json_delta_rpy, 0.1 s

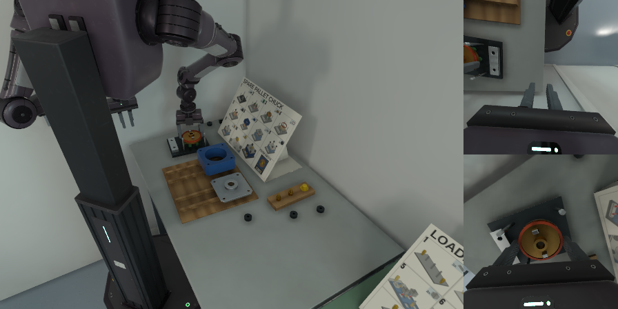R 413 -16 810, 0 0 -100, 45 -89 0, 90. L 248 184 922, 0 0 -100, -71 71 0, 23. Base. Camera -604 -623 1590, 73 29 -61, 36 -93 -2

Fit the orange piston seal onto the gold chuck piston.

{"right": {"grip": 0.73}}
